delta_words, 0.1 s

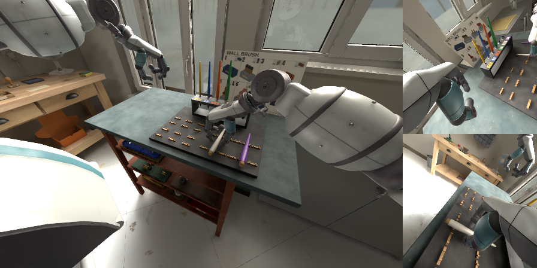R 62 349 383, -4 100 -2, -88 -2 47, 14, tips 22 34 153, 23 82 155, 8 54 93. L -206 201 621, 0 100 -1, -83 -1 -56, 9, tips 24 -37 133, 27 -78 135, 9 -54 93. Camera 389, 0 64 77, 100 0 0

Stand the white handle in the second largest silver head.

R down 1 close 5t500505500i500496500m500500500 L right 0 open 1t500500500i500500500m500500500
